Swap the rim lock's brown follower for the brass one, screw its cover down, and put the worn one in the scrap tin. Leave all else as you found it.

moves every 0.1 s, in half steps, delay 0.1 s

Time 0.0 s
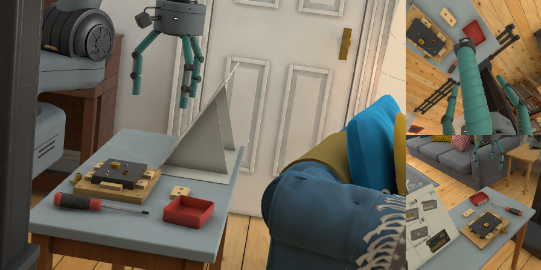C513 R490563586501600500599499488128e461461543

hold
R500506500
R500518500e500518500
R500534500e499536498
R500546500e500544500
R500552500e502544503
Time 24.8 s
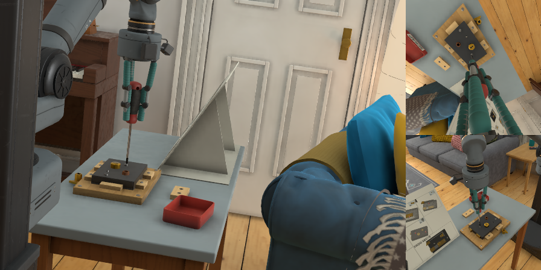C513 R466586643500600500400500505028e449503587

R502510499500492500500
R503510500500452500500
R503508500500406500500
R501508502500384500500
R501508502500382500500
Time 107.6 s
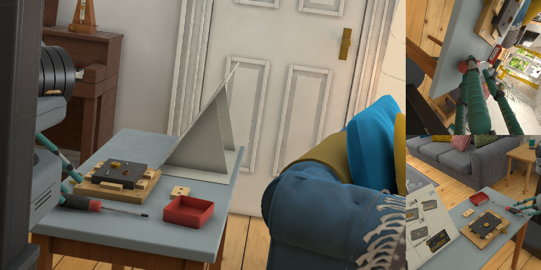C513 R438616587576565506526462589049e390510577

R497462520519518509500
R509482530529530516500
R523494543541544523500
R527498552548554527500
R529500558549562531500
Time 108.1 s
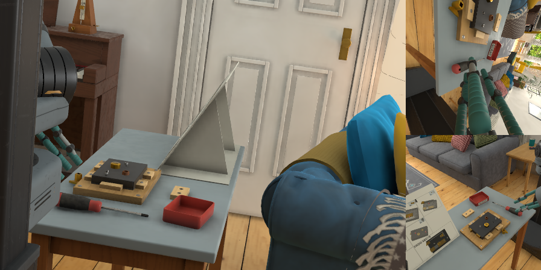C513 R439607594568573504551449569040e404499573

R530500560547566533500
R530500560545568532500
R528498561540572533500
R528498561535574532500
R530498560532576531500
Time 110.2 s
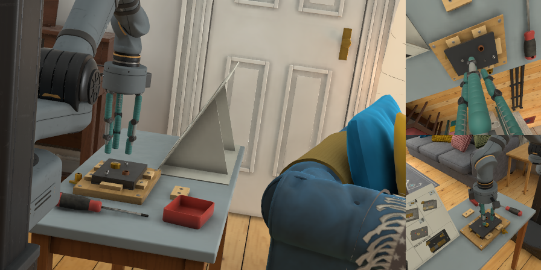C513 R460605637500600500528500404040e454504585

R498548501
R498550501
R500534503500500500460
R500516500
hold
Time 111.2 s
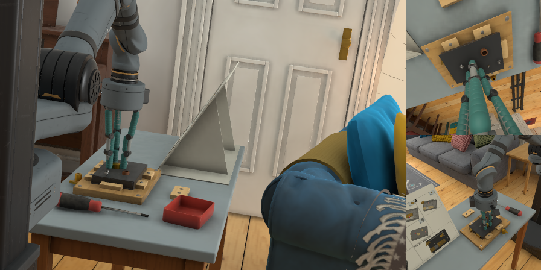C513 R460615637500600500528500404023e454509589

hold
hold
R500488500
R500480500
R500484500
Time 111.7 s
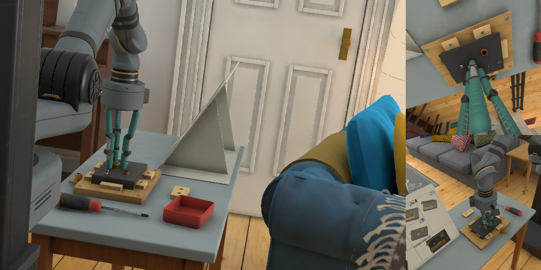C513 R460614637500600500528500404023e454508588

hold
hold
hold
hold
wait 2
R502474499
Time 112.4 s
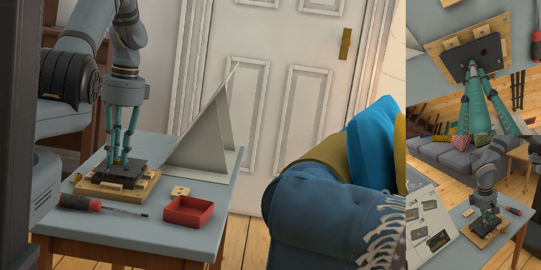C513 R460613637500600500528500404023e454507588

R504454495
R513452484500502500500
R527468469500504500500
R544484452500508500500
R560496436498510501500
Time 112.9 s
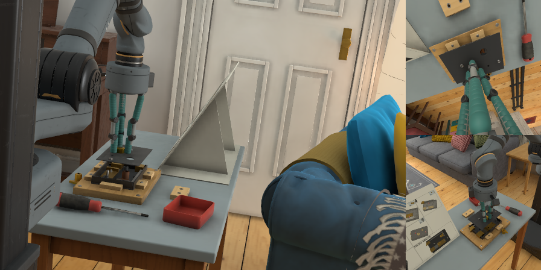C513 R463604634500600500527500404023e455502582

R571500423498512501500
R578500416497512500500
R578500413497514500500e553478443
R573502416498512501500
R562502429500510500500
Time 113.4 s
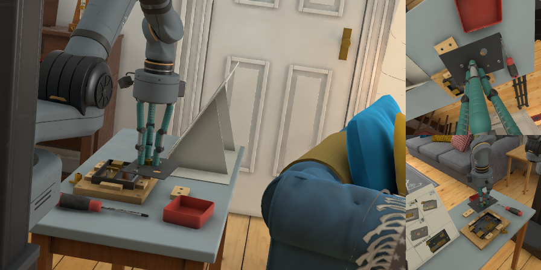C513 R482604613500600500516500401023e468494568

R552500441499508498500
R537498459497506500500
R524498475
R511500488499502498500
hold
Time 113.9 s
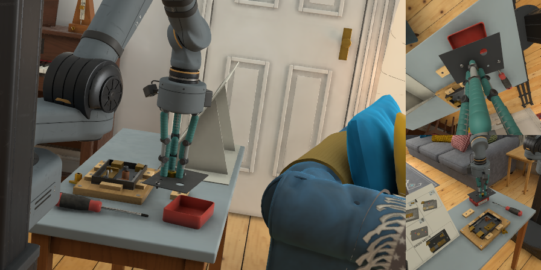C513 R495604599499600500509500400023e476492559

hold
hold
R500498500
R509506491
R523522474
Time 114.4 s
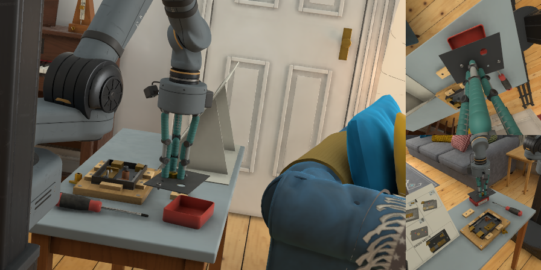C513 R495605599500600500509500400023e476492559

R529538468
R520546476
R507544490
R502532496
R500516500500500500500
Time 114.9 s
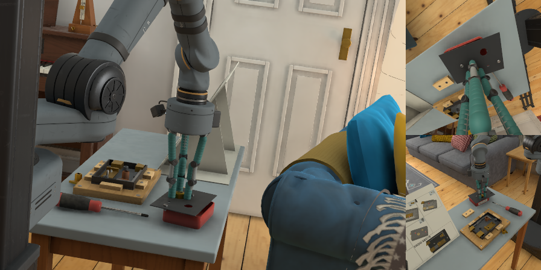C513 R500615593500600500508500400023e482496560

R500504500
hold
hold
R500502500500500500515
hold
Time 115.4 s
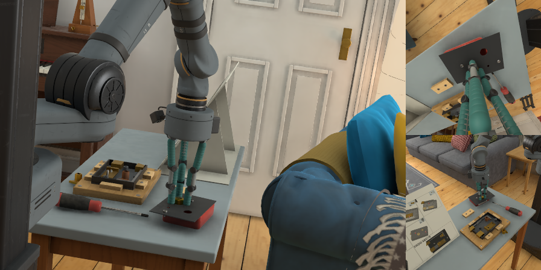C513 R501617593500600500508500400023e482497562

hold
hold
hold
hold
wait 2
R500476503
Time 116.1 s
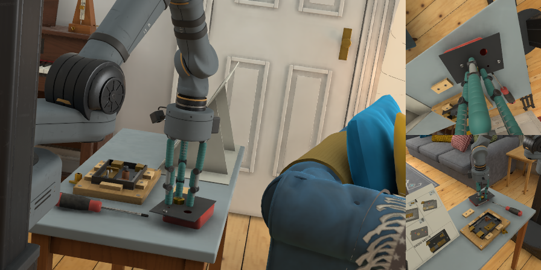C513 R501617593500600500508500400037e482497561

R498450504500496500490
R486446512500484500489
R473460524500470500500
R457482543498452501500
R446496558498436501500
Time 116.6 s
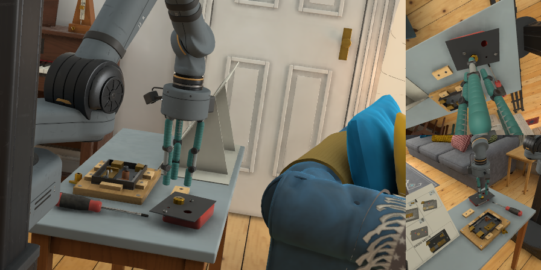C513 R496606597500600500525500403036e478492558

R436502565500424500500
R429502570501418502500
R429502572501416502500
R430504571500416500500
R439504563500428500500
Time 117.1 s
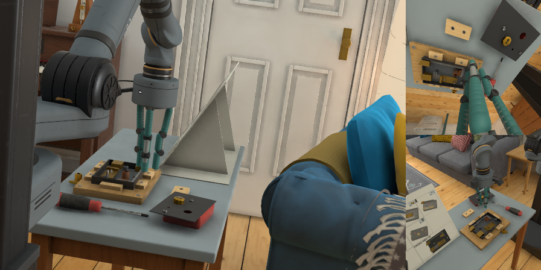C513 R478607616500600499584500446027e468496570

R451502552501442502500
R465500537501458502500
R477500523503472500500
R488500511503486500500
hold
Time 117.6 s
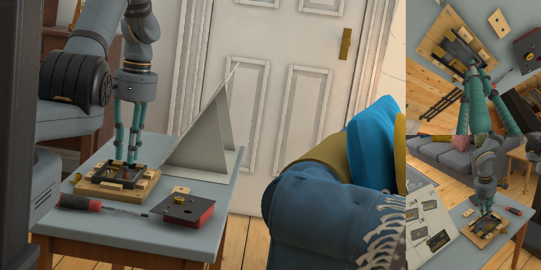C513 R467607627500600500599500487027e460501578

hold
hold
hold
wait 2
R501524502
R501546502
